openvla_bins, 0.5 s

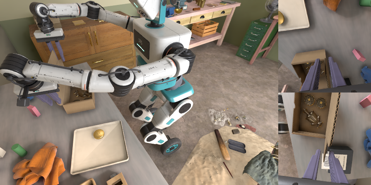R -464 -195 852, 1 74 67, -96 19 -20, 24. L -377 41 648, -9 44 89, -96 19 -19, 24. Base. Camera 1374, -1 -74 -67

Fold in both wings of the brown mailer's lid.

128 134 134 128 129 128 1 126 126 136 128 128 128 1 128 128 128
